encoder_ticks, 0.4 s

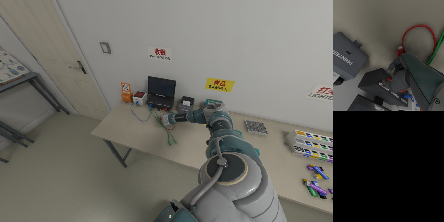R joints 46 57 -83 72 13 -49 -74, 579 -526 874, 69 -72 -8, -4 7 -100, 9, tips 15 30 124, 15 64 125, 6 44 76, -10 40 66, -22 40 59. Torso joints 823. Base. Head -42 45. Camera 114 -61 1547, 52 -48 -71, -68 -74 0
2576,2698,1103,2866,2193,1490,1207,9,15,30,124,15,64,125,6,44,76,-10,40,66,-22,40,59,823,0,0,2048,1565,2559

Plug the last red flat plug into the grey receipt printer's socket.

2581,2798,1117,3077,2201,1375,1214,9,15,30,124,15,64,126,6,44,74,-10,40,66,-21,40,59,823,0,0,2048,1564,2559
